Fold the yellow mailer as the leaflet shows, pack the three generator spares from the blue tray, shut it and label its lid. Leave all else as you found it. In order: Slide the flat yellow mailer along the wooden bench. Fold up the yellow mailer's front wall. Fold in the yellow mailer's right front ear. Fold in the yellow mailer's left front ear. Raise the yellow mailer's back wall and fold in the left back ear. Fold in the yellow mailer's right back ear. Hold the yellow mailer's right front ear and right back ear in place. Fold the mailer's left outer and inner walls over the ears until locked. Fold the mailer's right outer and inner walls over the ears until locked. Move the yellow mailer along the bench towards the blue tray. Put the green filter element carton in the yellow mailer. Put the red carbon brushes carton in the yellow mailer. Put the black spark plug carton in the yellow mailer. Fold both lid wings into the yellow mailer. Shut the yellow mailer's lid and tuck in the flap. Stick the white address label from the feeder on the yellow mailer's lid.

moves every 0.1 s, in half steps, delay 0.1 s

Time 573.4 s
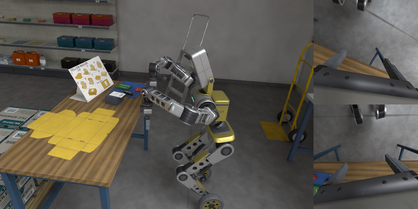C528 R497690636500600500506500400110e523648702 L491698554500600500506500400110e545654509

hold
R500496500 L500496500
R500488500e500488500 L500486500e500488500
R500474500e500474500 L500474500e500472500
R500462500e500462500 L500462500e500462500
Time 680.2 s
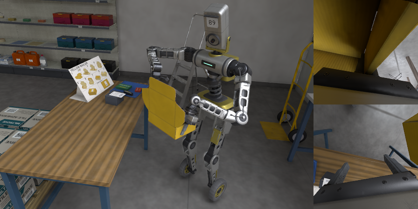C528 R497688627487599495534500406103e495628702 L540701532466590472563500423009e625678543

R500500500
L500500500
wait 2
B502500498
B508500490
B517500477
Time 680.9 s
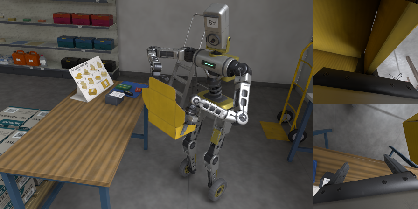C528 R497688628487599495534500406103e495628701 L540700532466590472563500423009e625678543

L497500501 B527499464
R497502501 B536498452
L495500501 B543498443
B549497435
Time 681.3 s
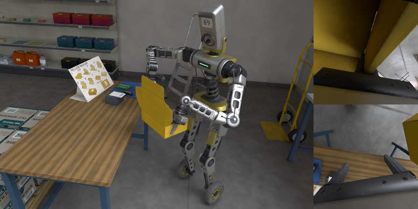C528 R487688632487599497525500403103e492628706 L521700533463590476555500417009e607678536

R499500502 B554497428
B557496424
B558496422
B557495423
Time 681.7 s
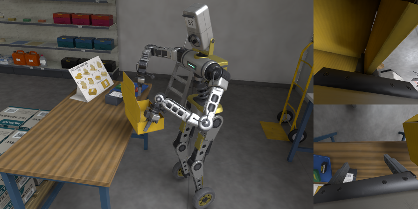C528 R469688646486599499504500400103e490628717 L481701542459590484537500407009e566678527

B555496425
B552497430
B547497437
B540498447
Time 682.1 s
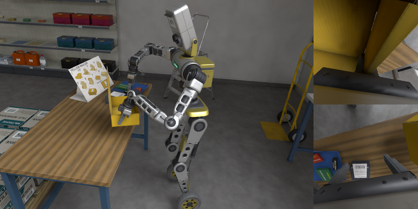C528 R453688664487599502482500402103e489628729 L442701560457590493516500401009e521678527

B532498457
B523499468
R501498498 L504498498 B514500481
hold
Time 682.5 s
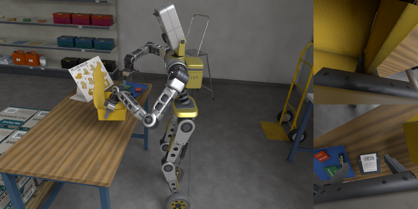C528 R446688676487599504470500405103e490628736 L421701574456590499503500400009e495678531

R500498496
hold
hold
hold
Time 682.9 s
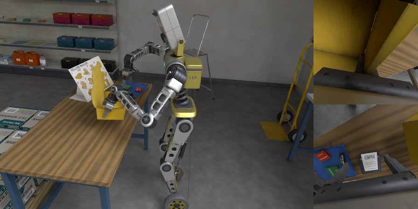C528 R445688677487599504468500405103e489628736 L419700576456590500501500400009e493678531

hold
R493514535499500497500 L503520499
R485530572499502497500 L503542499
R481536591498504496500 L503552499
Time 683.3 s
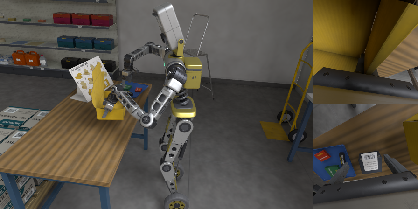C528 R444689680488599504468500405103e491628737 L419702576456590500501500400009e493679531

R481536591498502496500 L502548501
R480534588498502496500 L503550499500498500500
R483534587500502496500 L502550501
R482534589500502496500 L502550501
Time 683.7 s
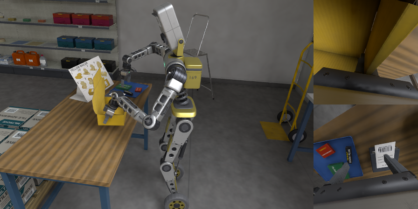C528 R440697699491600503466499406103e500629742 L419713576456590499502500400009e497682532

R480536588498502496500 L503548499
R481536586498504496500 L503536499
R480534588 L502522501
R480534588499502497500e490502497 L502514501
